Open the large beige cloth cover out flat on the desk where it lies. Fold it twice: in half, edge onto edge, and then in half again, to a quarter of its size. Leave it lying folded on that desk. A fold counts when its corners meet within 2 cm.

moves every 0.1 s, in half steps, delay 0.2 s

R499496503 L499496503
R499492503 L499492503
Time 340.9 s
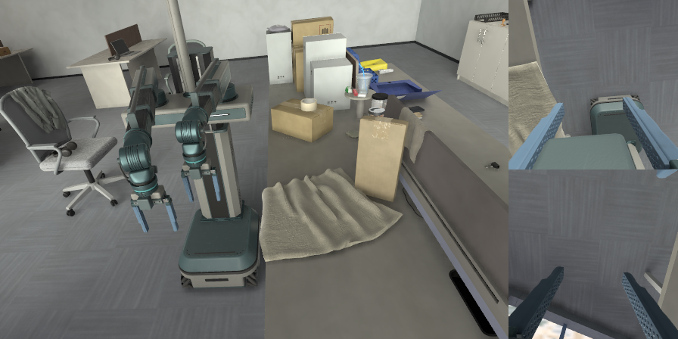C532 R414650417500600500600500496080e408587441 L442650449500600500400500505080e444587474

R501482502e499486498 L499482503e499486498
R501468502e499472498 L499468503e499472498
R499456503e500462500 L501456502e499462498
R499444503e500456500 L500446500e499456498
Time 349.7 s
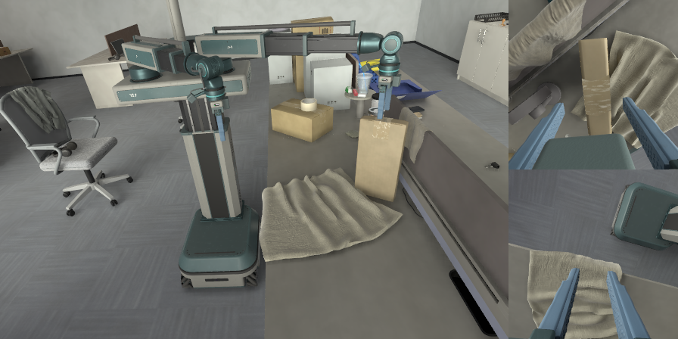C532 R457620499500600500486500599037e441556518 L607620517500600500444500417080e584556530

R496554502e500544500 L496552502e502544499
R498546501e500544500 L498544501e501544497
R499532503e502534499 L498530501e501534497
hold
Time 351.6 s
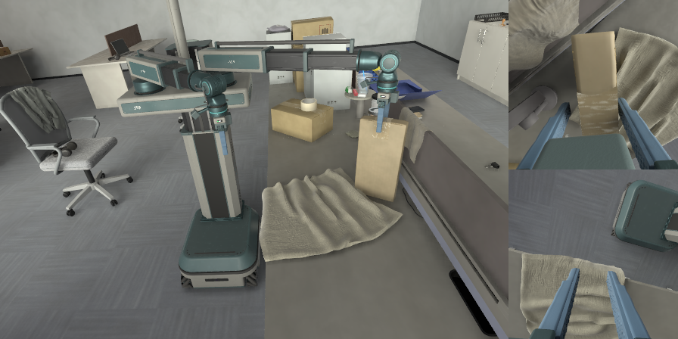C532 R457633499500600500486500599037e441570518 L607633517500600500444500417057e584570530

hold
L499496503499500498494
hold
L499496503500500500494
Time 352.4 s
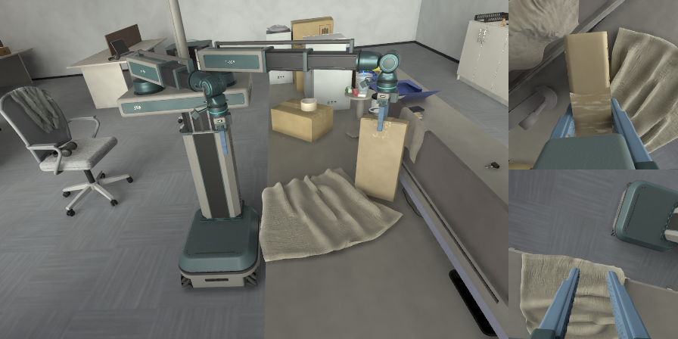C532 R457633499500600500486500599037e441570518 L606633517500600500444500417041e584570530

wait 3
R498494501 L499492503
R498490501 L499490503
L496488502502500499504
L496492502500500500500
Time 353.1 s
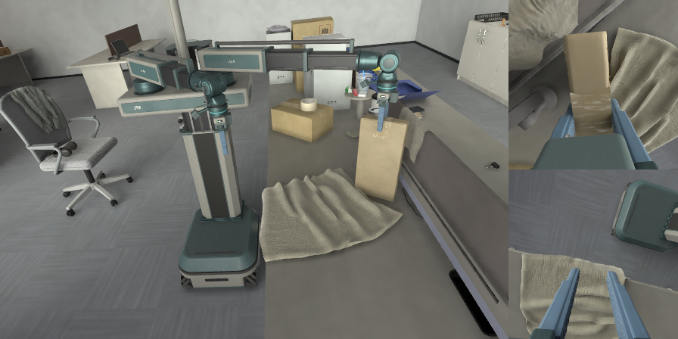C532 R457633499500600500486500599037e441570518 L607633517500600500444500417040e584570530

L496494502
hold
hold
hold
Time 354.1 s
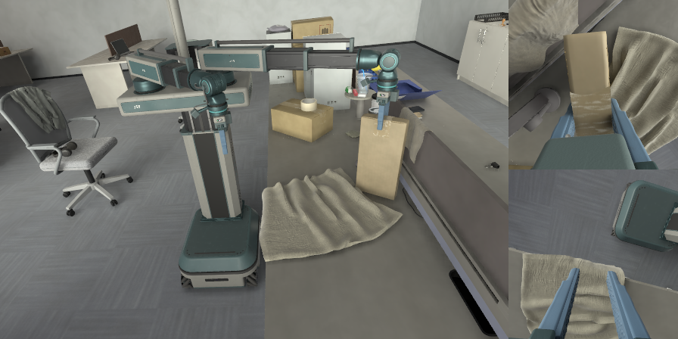C532 R457632499500600500486500599037e440569518 L607632519500600500439500421040e584569531

L514492522500528500500
L514490522500526500500
L512490523499526498500
L511490526499526498500
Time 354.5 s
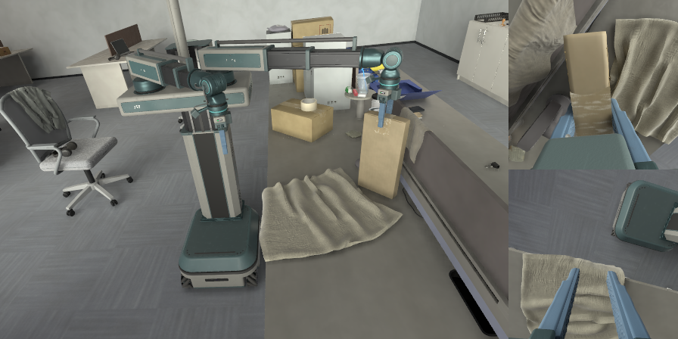C532 R457632499500600500486500599037e440569518 L611632523500600500424500435040e588569534

L504490529500526500500
L485490540500526500500
L465490550500526500500
L453490558500522500500
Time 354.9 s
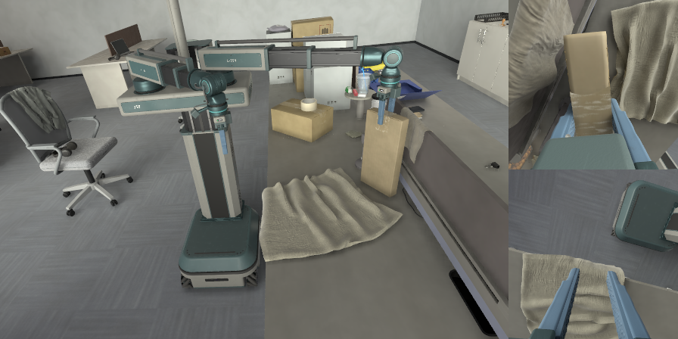C532 R457632499500600500486500599037e440569518 L613632529500600500412500452040e590569539

L450490559500516500500
L451492563500514500500
L457492567500512500500
L465492570500508500500
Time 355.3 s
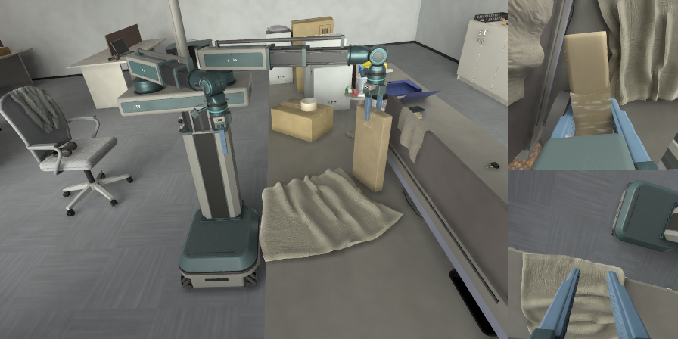C532 R457632499500600500486500599037e440569518 L603632541500600500406500466040e581569549

L470492572500504500500
L474492575500502500500
L474492575500502500500
L476492574
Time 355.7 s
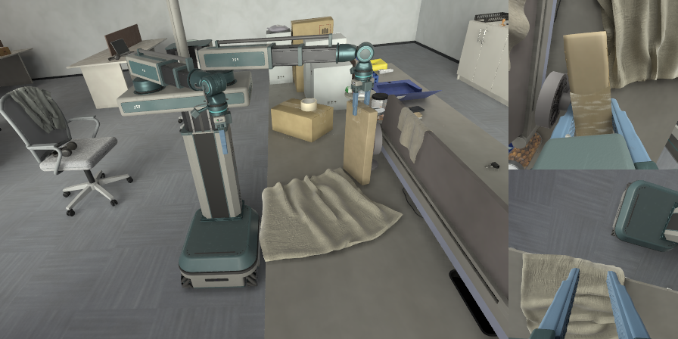C532 R457632499500600500486500599037e441569518 L597632554500600500404500471040e572569562

L476492574
L474492575500498500500
L472492576500494500500
L473492573500490500500
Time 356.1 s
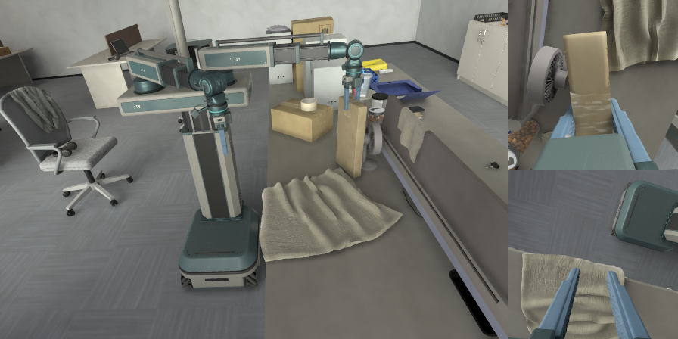C532 R457632499500600500486500599037e441569518 L591632572500600500404500472040e567569576

L473492573500486500500
L470492572500484500500
L470492572502484499500
L471492574502484499500
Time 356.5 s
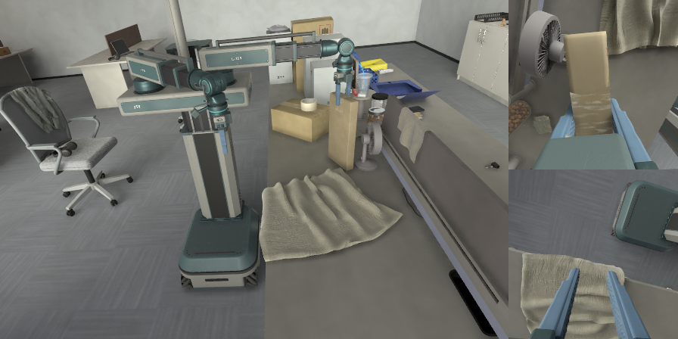C532 R457632499500600500486500599037e441569518 L585632588500600500407499464040e561569589

L473492573499480498500
L475492568500476500500
L478492564500474500500
L480492559500474500500
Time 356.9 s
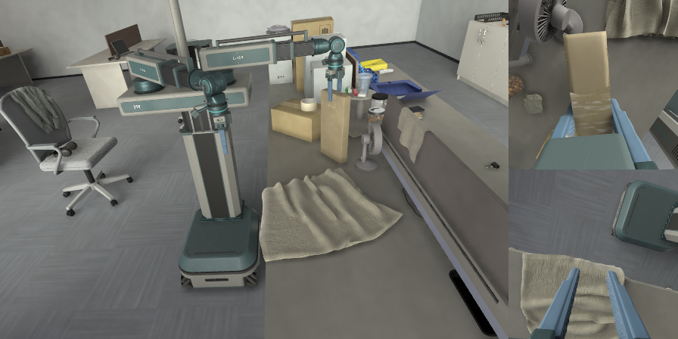C532 R457632499500600500486500599037e441569518 L580632604500600500413500451040e555569602

L483492556500474500500
L483492551500474500500
L484492544500478500500
L487492534500482500500
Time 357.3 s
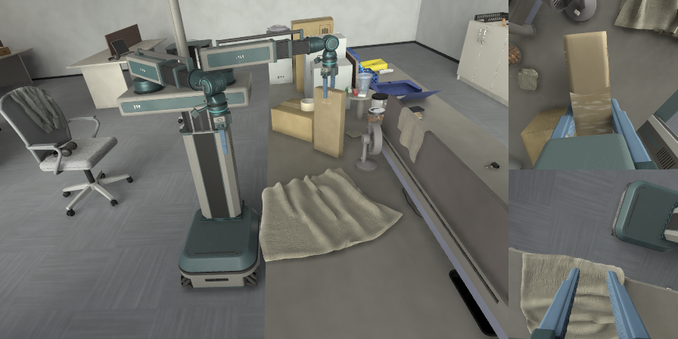C532 R457632499500600500486500599037e441569518 L576632616500600500424500435040e551569612

L491492524500488500500
L495492513
hold
hold
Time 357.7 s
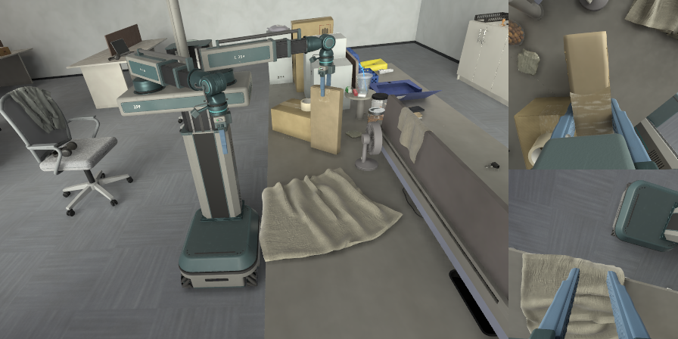C532 R457632499500600500486500599037e441569518 L574632623500600500433500426040e549569619

hold
L497494499
R498502501 L497498499
R498506501 L497500499
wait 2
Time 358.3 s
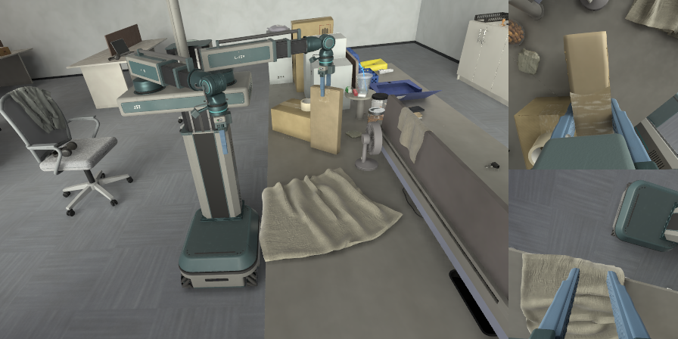C532 R457632499500600500486500599037e441569518 L574632623500600500432500426040e549569619

L496500502499498498516
hold
L498498501500500500500
hold
hold
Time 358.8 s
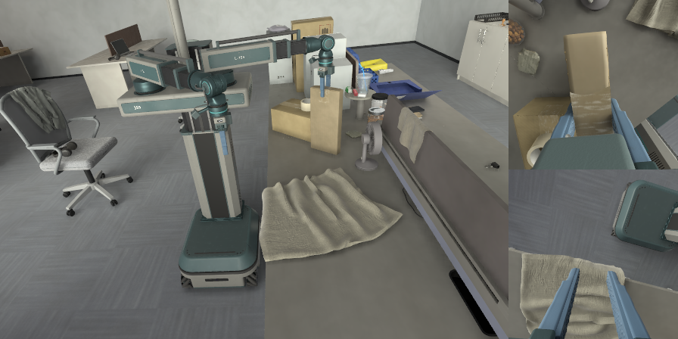C532 R457633499500600500486500599037e441570518 L574633623500600500433500426040e548570619

hold
hold
hold
hold
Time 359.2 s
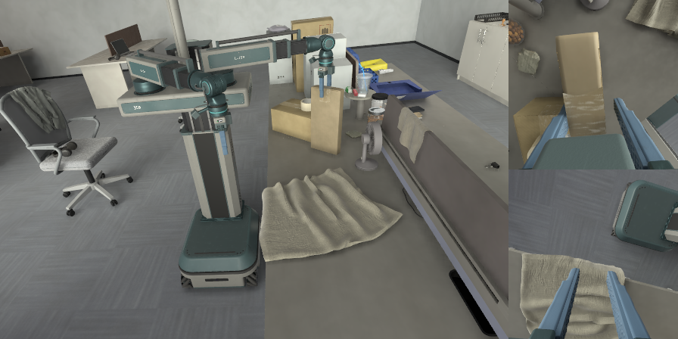C532 R457633499500600500486500599037e441570518 L574633623500600500433500426056e549570619

hold
hold
R497496499
R497486499e499488498 L498486501e499488498
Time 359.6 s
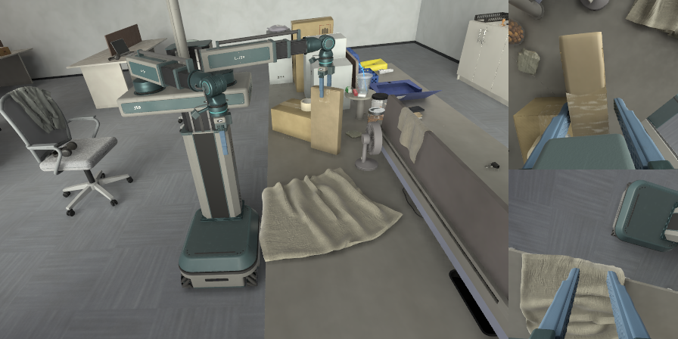C532 R457633499500600500486500599037e441570518 L574633623500600500433500426056e549570619

R498470501e499472498 L498468501e499472498
R496454502e500460500 L498452501e499460498
R496446502e500456500 L498446501e499456498
R498448501e500456500 L497446499e499456498
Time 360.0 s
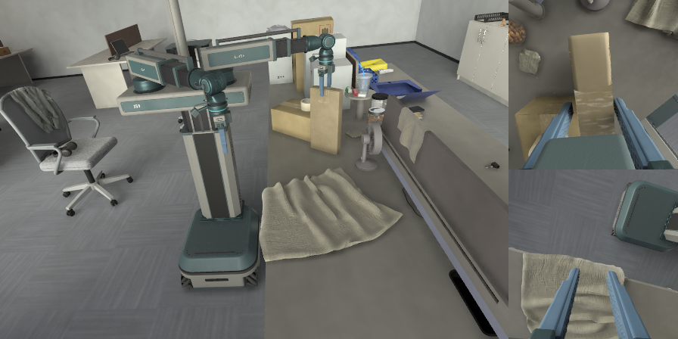C532 R457630499500600500486500599037e441567518 L574630623500600500433500426056e549567619

R498456501e501458497 L497456499e499458498
R498472501e499476498 L498472501e499476498
hold
hold
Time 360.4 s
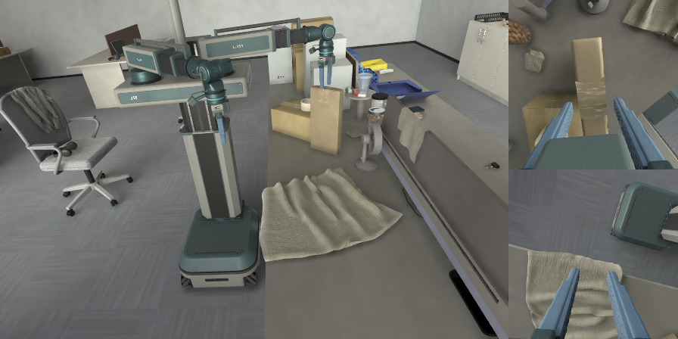C532 R457620499500600500486500599037e441558518 L574621623500600500433500426056e549558619

hold
R497498499
hold
hold
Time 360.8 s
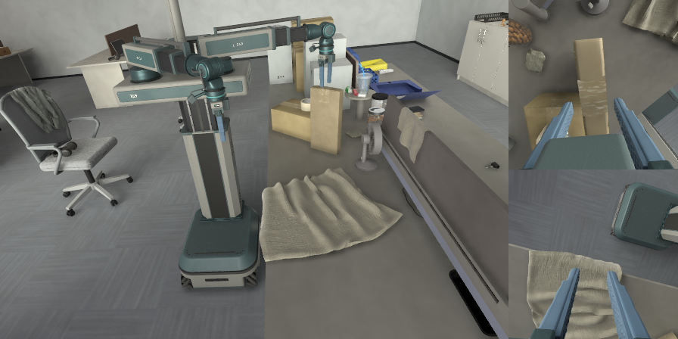C532 R457619499500600500486500599037e441557518 L574620623500600500433500426056e549557619

R498498501
hold
R499498503502504499500 L497498497502502499500
R500498504504512498500 L498498490503502501500
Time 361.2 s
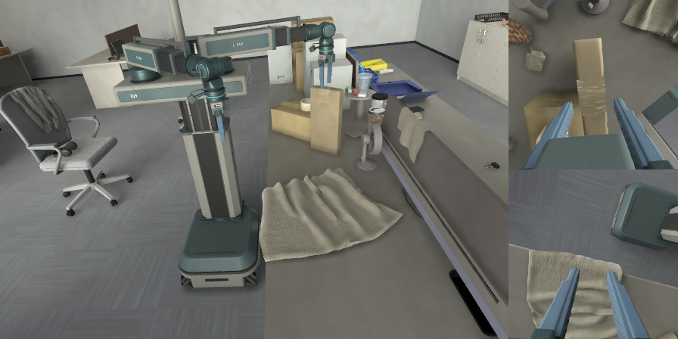C532 R457619499500600500486500599037e441557518 L574620623500600500433500426056e549557619

R499498507505520498500 L497496479505504502500
R497496514508528499500 L499496472507506501500
R496496517511534500500 L499496468508508503497
R497496519513534499500 L498496466506508504500
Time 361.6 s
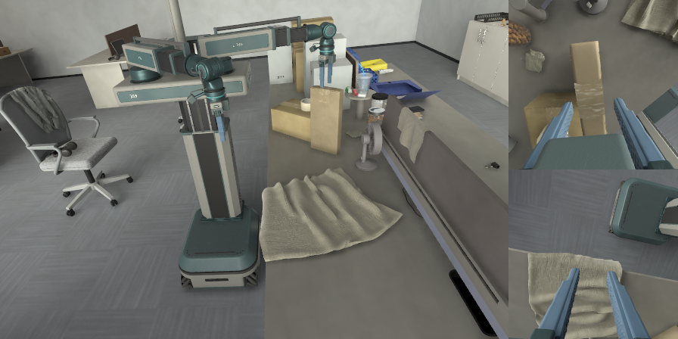C532 R458620500501600502495498600037e440557517 L574620621499600502431501427056e549557616

R499496518513534499500 L500496465506508504500
R500496520512536501500 L498496466508508503496
R500496520512536501500 L498496466508508503500
R500494520512534501500 L499496468506508504500
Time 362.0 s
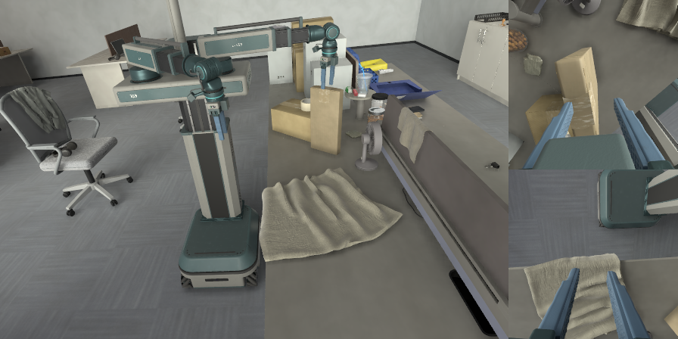C532 R458619504503599510520489597037e439557516 L574619613497600507427503432056e550557608

R497494519512534503500 L501494467506508504500
R498492521512534503500 L500494465508508503500
R500492520512534503500 L498494466509508505496
R497492519513534505500 L499494468507508506500
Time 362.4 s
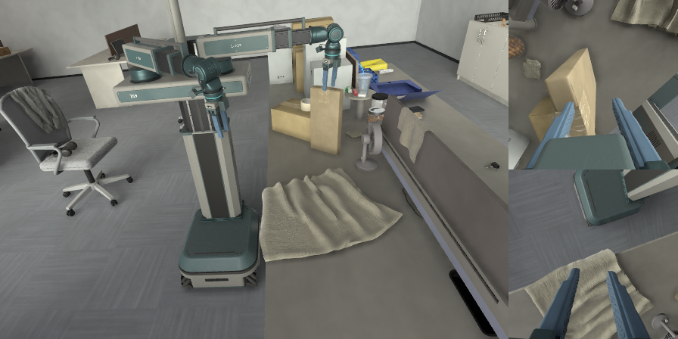C532 R458618508504598518545482587037e439557516 L574619606495599513423505436052e552557599

R497492519513534505500 L499494468506508504500
R500492520513532505500 L498494466506508504500
R500490520514532507500 L498492466507508506500
R497490519515534509500 L499492468507508506500
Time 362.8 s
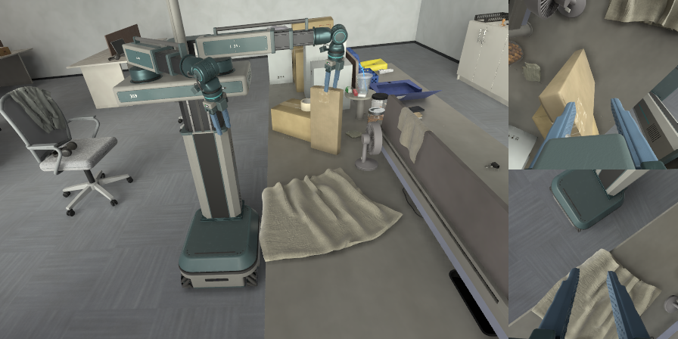C532 R458617512507596526567476571037e437557515 L575618599492598520419505442048e554557589

R497490519515534509500 L501492467506508504497
R497490519512532508500 L499492468506508504500
R500490520513532510500 L498492466507508506500
R500488520516532511500 L498492466507508506495
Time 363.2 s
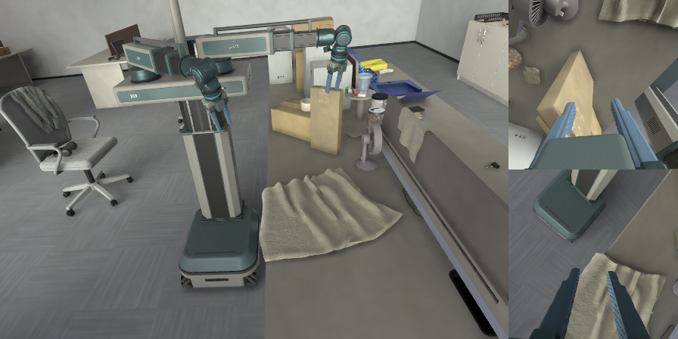C532 R458616516508594534584475549037e437557514 L575617591490596525415505447048e556557580

R500488520516532511500 L499492468507508506500
R498488521514530511500 L499490468507506506500
R498488521514530511500 L499490468507506506500
R498486521516530511500 L499490468507508506500
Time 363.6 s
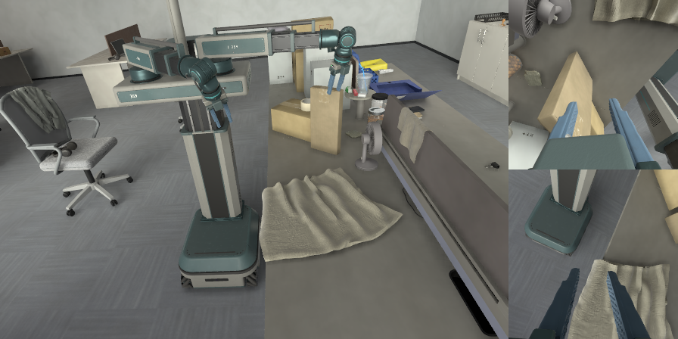C532 R458614520510590541594478525037e436557514 L575616584488594531412504452043e558557571

R498486521516530512500 L498490466507508506497
R500486520515530515500 L498490466505508507500
R499486518515530513500 L500490470505506507500
R499486518512526512500 L499490472504506505500
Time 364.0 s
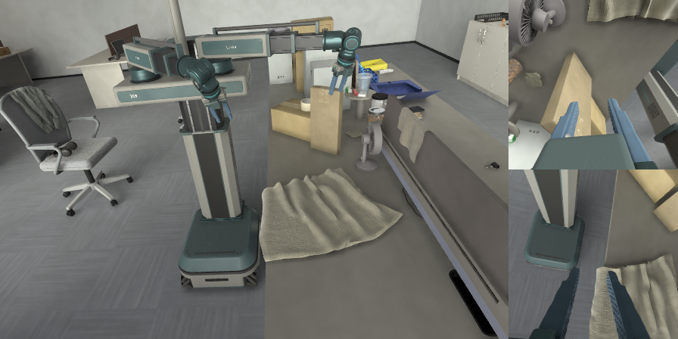C532 R458611524512587549599486500037e435557514 L575615576485592537410503457040e560557562

R497488514511520510500 L498490477503506503500
R499488512508516509500 L499490483503504503500
R499492507505510507500 L500492489
R498496505503504501500 L498496496
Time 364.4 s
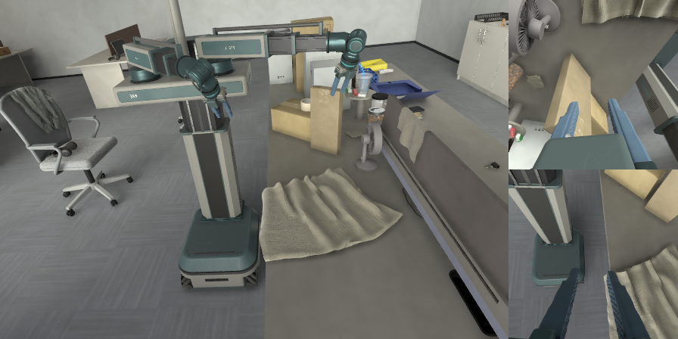C532 R458609527513583554598496482037e434557514 L576614570484590541408501462040e562557554

L496496502500500500500
hold
L498496501
hold
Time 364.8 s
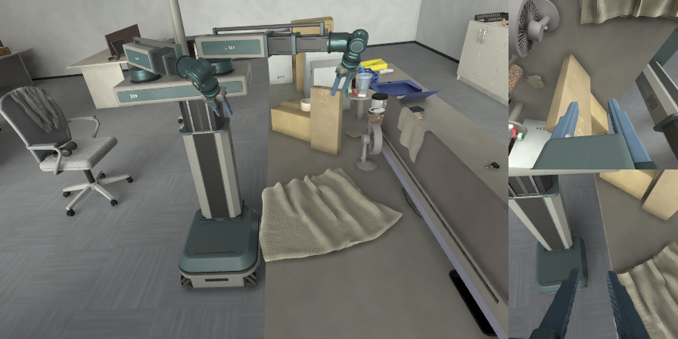C532 R458608529514582556597500475037e434557514 L576613568483589542407500463040e563557552

hold
R498502501 L499500503
R498508501e502510499 L499506503e503510501
R498516501e502518499 L498514501e502518499
R498524501e502526499 L498522501e500526500
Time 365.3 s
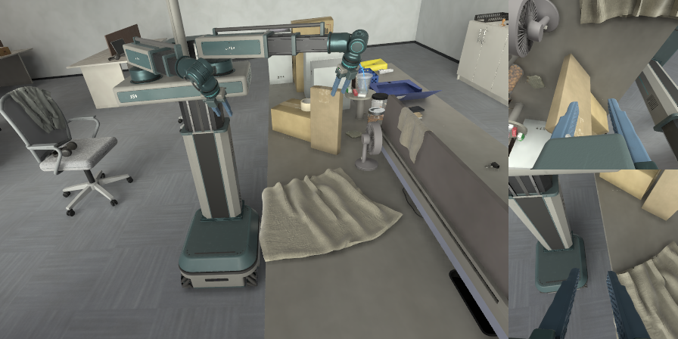C532 R458608529514582556597500476037e434557514 L576613568483589542407500463040e563557552

R498532501e502534499 L496530502e500534500
R498538501e502540499 L496536502e501540502
R496544502e501542502 L498542501e501542502
R496550502e502544505 L498548501e500544504
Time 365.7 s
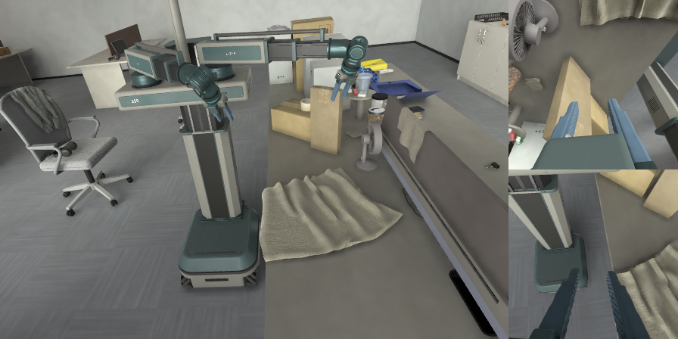C532 R459615528514582556597500476037e434562514 L576620568483589542407500463040e563562552

R498554501e503544507 L498552501e499544507
R498552501e504544505 L498552501e500544504
R498550501e502544504 L498550501e501544502
R498550501e502544504 L498550501e501544502
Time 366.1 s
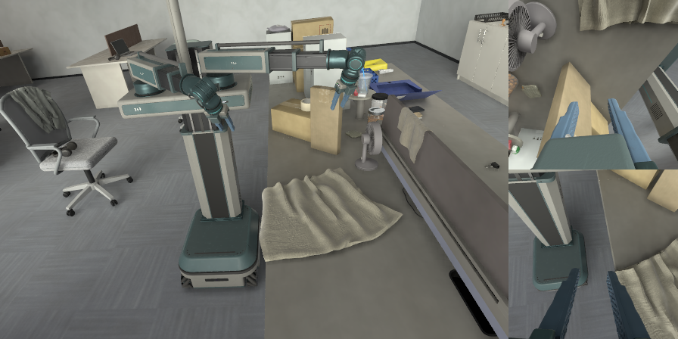C532 R459625528514583554597500476037e434572514 L576630568484590541407500463040e563572553

R498550501e501544502 L498550501e501544502
R496548502e501544502 L496548502e501544502
R496548502e501544502 L496548502e500544500
R498550501e503544501 L498548501e501544502
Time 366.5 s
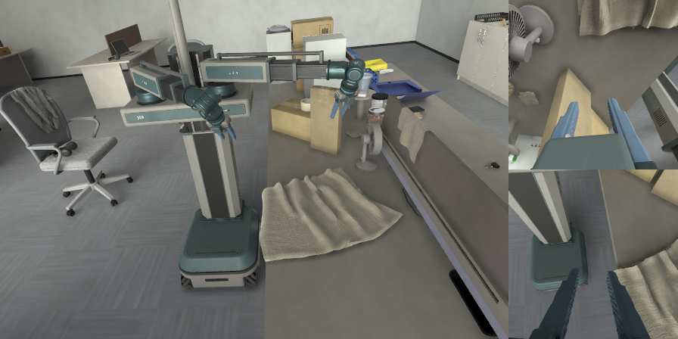C532 R459635528514583554597500476037e434582514 L576640568484590541407500463040e563582553

R498550501e503544501 L498550501e503544501
R499550503e503544501 L498550501e501544502
R498550501e503544501 L498550501e501544502
R498550501e503544501 L498550501e501544502
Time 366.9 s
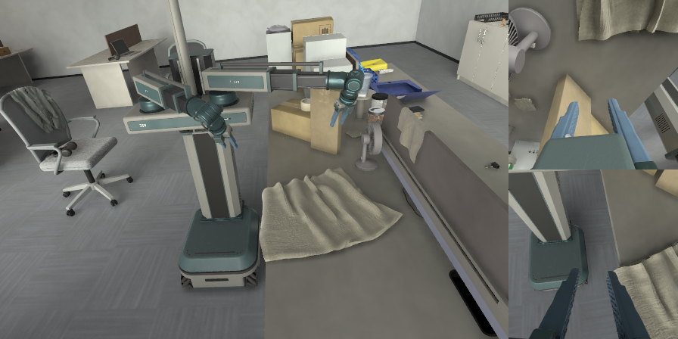C532 R458645528514583554597500476037e434592514 L576650568484590541407500463040e562592553

R498550501e501544502 L498550501e501544502
R498550501e501544502 L498550501e501544502
R498550501e501544502 L498550501e501544502
R498550501e501544502 L498550501e501544502
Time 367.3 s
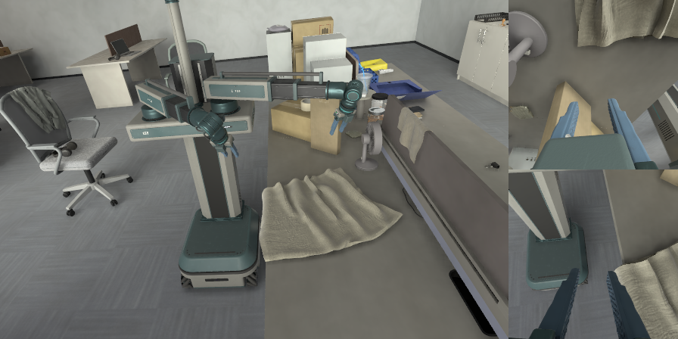C532 R458656528514583554597500476037e434602514 L576660568484590541407500463040e562602553

R498550501e501544502 L498550501e501544502
R498548501e501544502 L498548501e503544501
R498550501e501544502 L498550501e501544502
R498548501e501544502 L498548501e501544502
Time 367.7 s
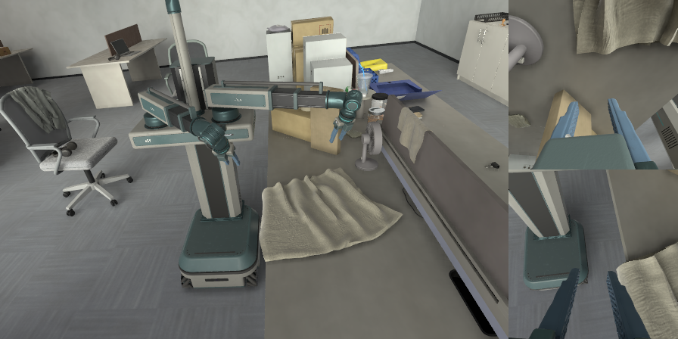C532 R459664528514583554597500476037e434612514 L576669568484590541407500463040e562612553

R496548502e501544502 L499548503e501544502
R498550501e501544502 L498550501e501544502
R498552501e502544504 L498550501e501544502
R498550501e501544502 L498550501e501544502
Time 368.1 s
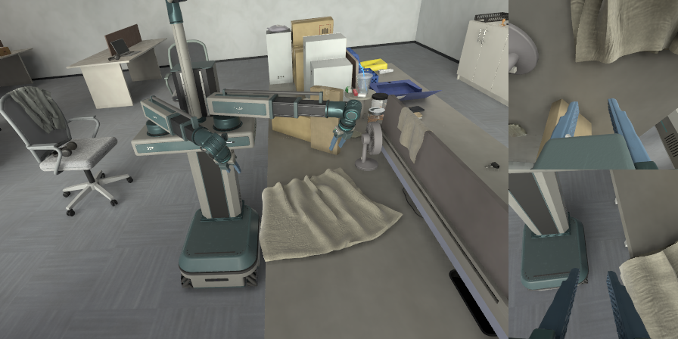C532 R458675528514583555597500476037e434622514 L576680568484590541407500463040e563622553

R498548501e501544502 L498548501e502544499
R498546501e502544499 L498546501e502544499
R498542501e501544497 L498542501e503544497
R498536501e500542496 L498536501e505542496
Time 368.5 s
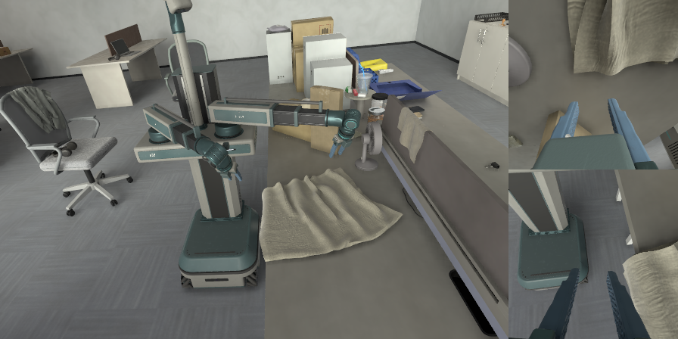C532 R458684528514583554597500476037e434632514 L576689568484590541407500463040e562632553

R498528501e501532497 L498526501e503532497
R498518501e502520499 L498516501e502520499
R499508503e503510501 L499506503e503510501
hold
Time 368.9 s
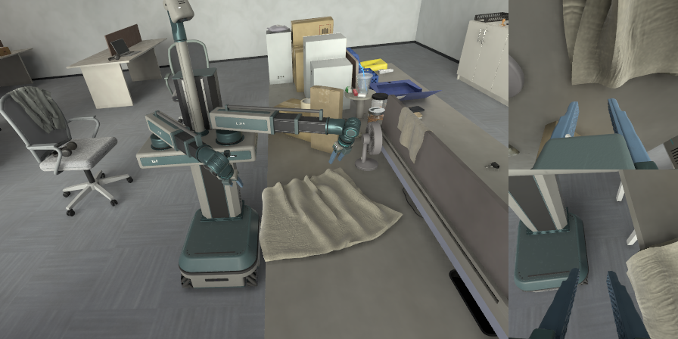C532 R458692528514582556597500476037e434641513 L576697568483589542407500463040e563641552

hold
hold
L498504501492500497500
L498510501485500496500
L498516501479500492500
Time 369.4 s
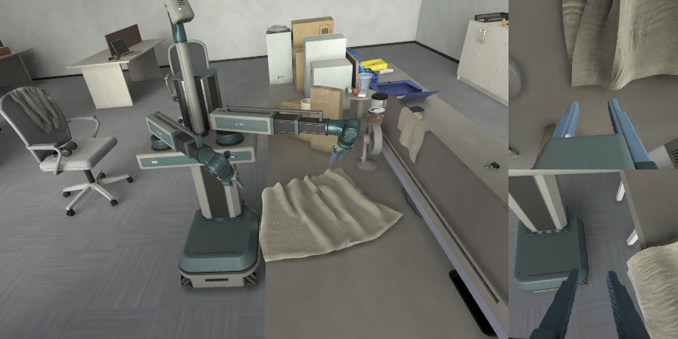C532 R458694529514582556597500476037e434642514 L576698568483589542407500463040e563642552

L498520501473498488500
L496518502468498486500
L498514501468500488500
L498508501471500489500
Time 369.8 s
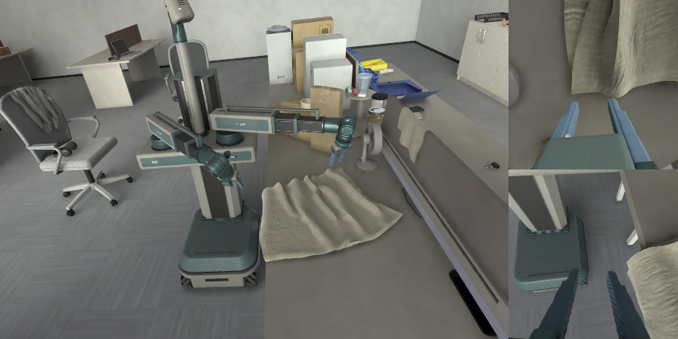C532 R458694529514582556597500476037e434642514 L576702568489595528407500462040e559642560

L500504500474498490500
L498500501481498491500
L499498503486500493500
hold
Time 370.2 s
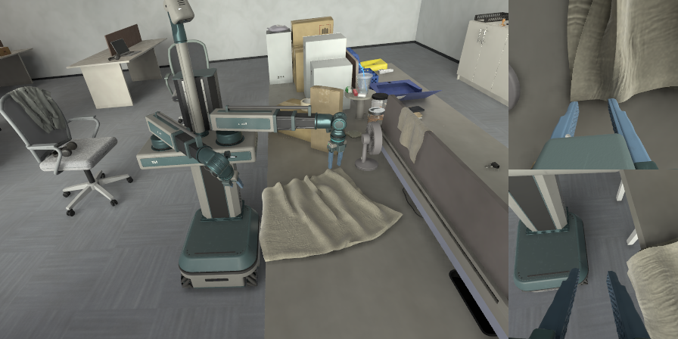C532 R458694529514582556597500476037e434642514 L575705568497600507408500461040e553642571

L498496501497500499500
hold
hold
L502496504500502500500
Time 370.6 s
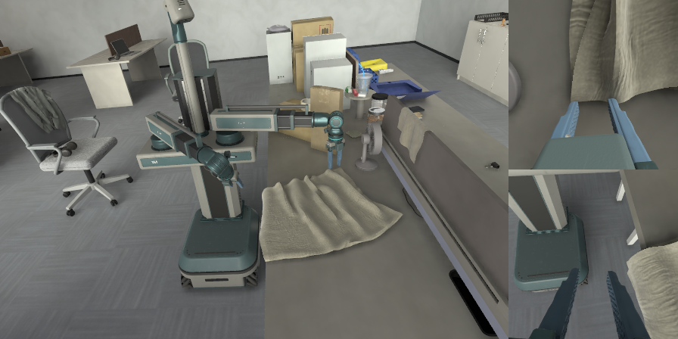C532 R458694529514582556597500476037e434642514 L575705568500600500408500461040e551642575

L502496505500504500500
L502496504
hold
hold
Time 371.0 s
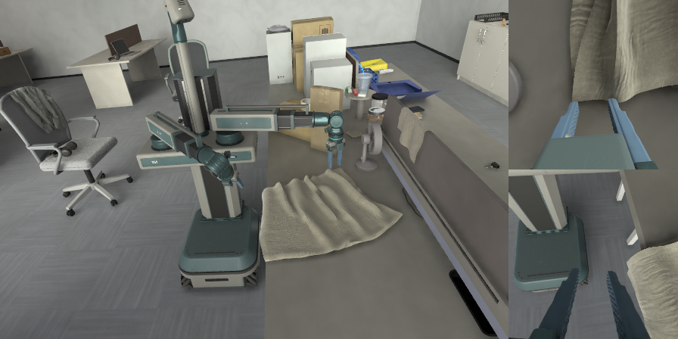C532 R459694529514582556597500476037e434642514 L576705569500600500407500463040e551642575

L498498501
R498506501e502508499 L498506501e500508500
R497518499e502520499 L498518501e500520500
R498524501e502526499 L498522501e500526500
R498518501e501518502 L498516501e500518500
hold
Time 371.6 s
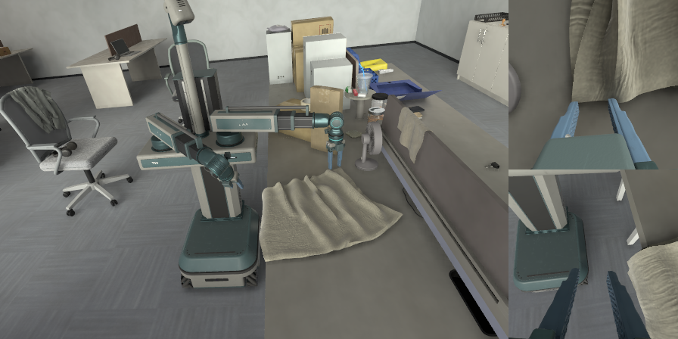C532 R458696529514582556597500476037e434644513 L576707569500600500407500463040e552644575

L498496501500500500497
L500496500500500500496
L500496500500500500508
hold
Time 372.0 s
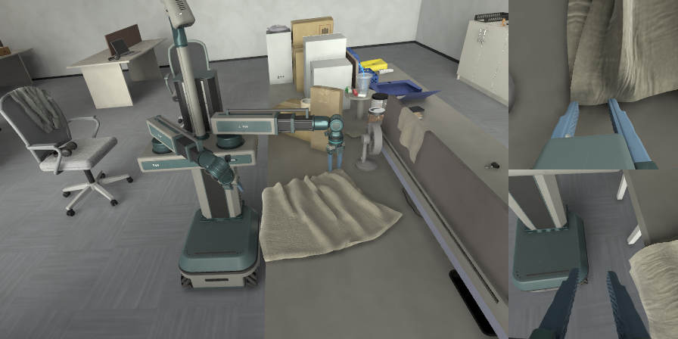C532 R458698529514582556597500476037e434647514 L576710569500600500407500463040e552647575

hold
hold
hold
hold
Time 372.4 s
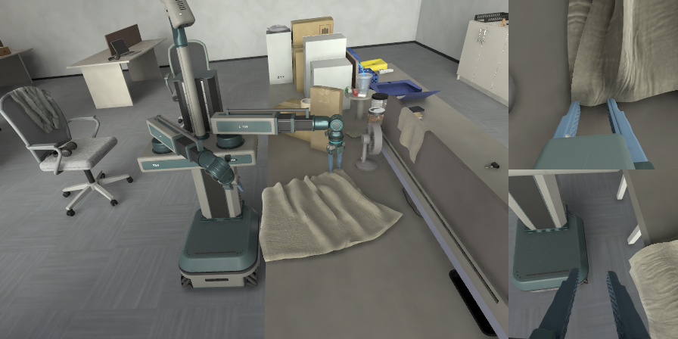C532 R458698529514582556597500476037e434647514 L576710569500600500407500463038e552647575

L498496501
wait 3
R498500501 L498498501
L498500501
hold
hold
L498498501502500499490
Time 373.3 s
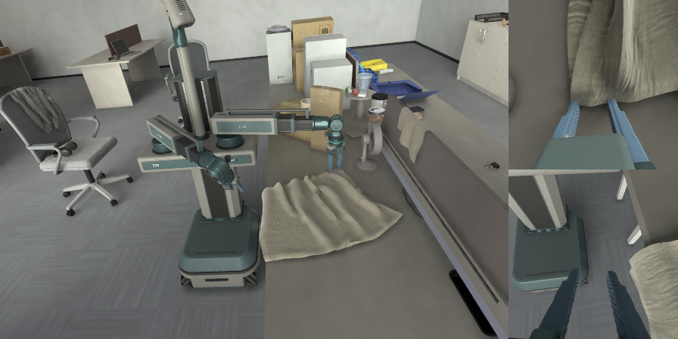C532 R458698529514582556597500476037e434647514 L576710569500600500407500463038e552647575

L498498501502500499490
L498498501500500500490
hold
L501498502501500497490
hold
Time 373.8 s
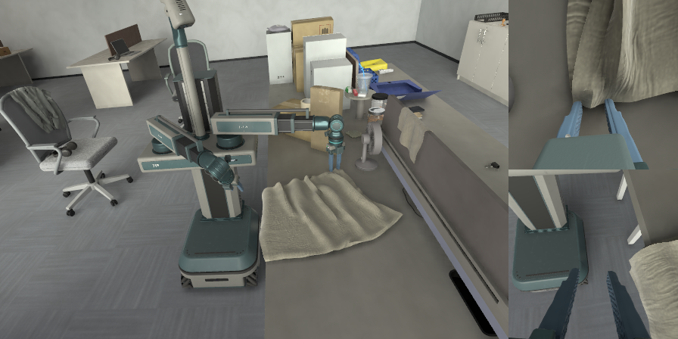C532 R458698529514582556597500476037e434647514 L576710569499600500407499463028e552647575

hold
hold
L501498502500500500491
L501498502500500500491
